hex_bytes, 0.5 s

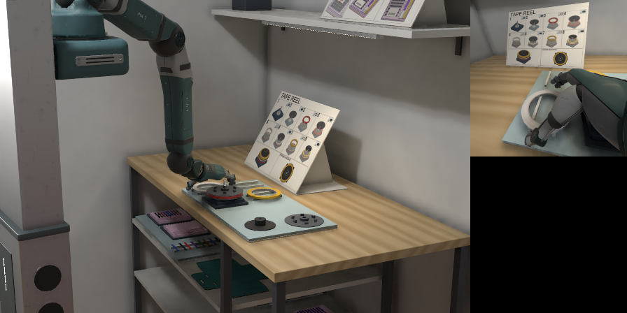R -80 642 2183, -14 70 70, 96 -9 27, 96, tips 15 -20 118, 21 114 119, 4 114 120. Camera 675, 0 24 97, 100 0 0

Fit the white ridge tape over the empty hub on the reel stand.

7F17FD80980080080000080787B835800800800806785815
